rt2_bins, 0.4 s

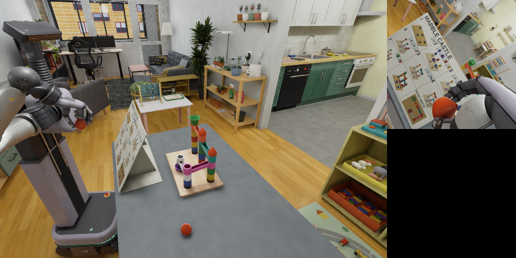R 348 -321 327, 0 0 -100, 81 59 -1, 30, tips 14 16 104, 21 59 105, 6 59 105, -8 37 46. Base. Camera 732 -932 636, 4 87 -49, 100 -5 0

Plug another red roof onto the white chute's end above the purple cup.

0 128 128 128 128 128 128 206 127 128 128 128 128 128 128 128 128 128 128 128 153 39 165
